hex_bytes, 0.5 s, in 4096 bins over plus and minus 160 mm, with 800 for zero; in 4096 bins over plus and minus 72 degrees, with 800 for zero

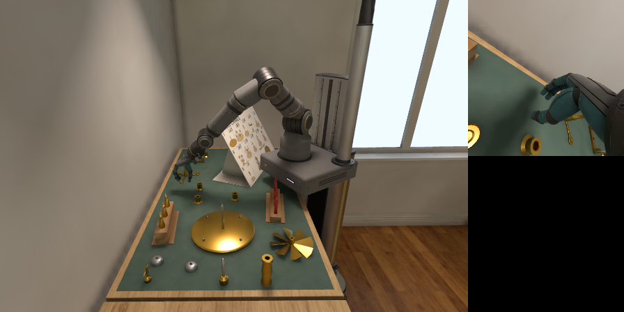R -220 545 1008, 0 100 0, -95 0 31, 36, tips 13 15 105, 20 64 106, 5 64 105. Base. Camera 1414, -1 40 92, 100 1 0

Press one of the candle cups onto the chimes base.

62C63C8297FD8019048D4800800800800800800800800800800800800
